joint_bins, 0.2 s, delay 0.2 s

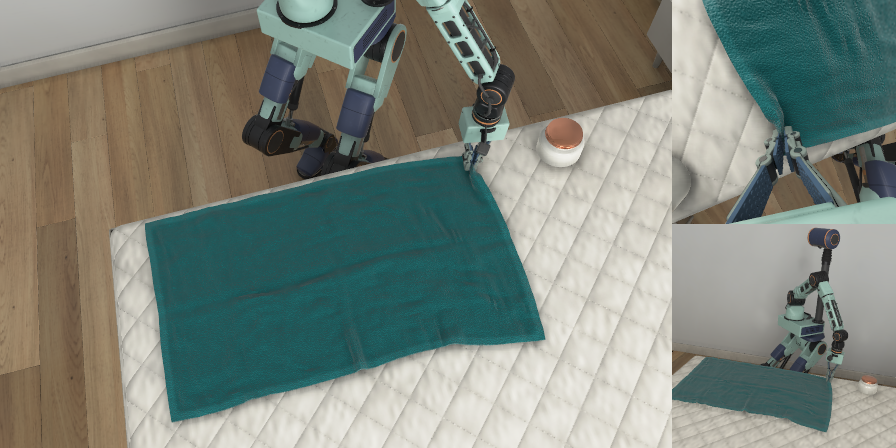R joints -73 53 12 95 -22 38 61, 113 501 648, 5 -7 -100, 61 -79 9, 4. Torso joints 236. Camera 1014 790 2039, -37 -31 -88, -52 85 -8

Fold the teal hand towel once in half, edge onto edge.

130 122 129 132 129 130 126 0 127
